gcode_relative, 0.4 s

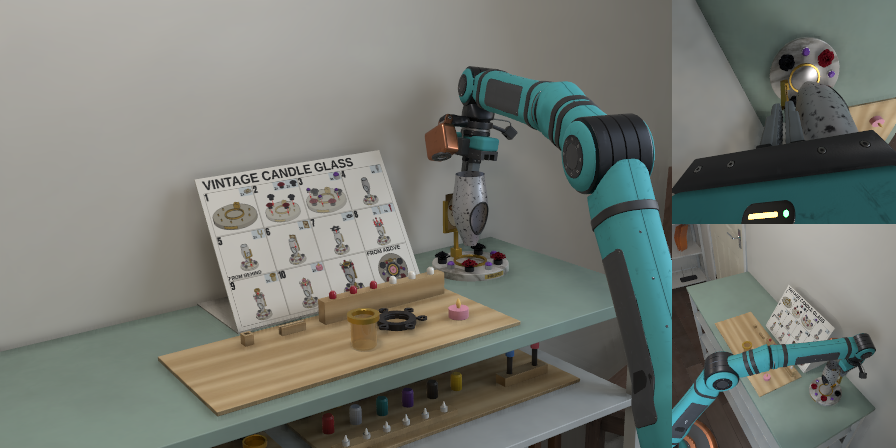R 918 -101 962, -3 17 -98, -98 -17 0, 6. Camera -759 833 1424, 90 -34 -27, -36 -93 -4

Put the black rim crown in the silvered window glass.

G91 G1 X0.4 Y0.1 Z9.8 A0.0 B0.0 C0.0 S8.0
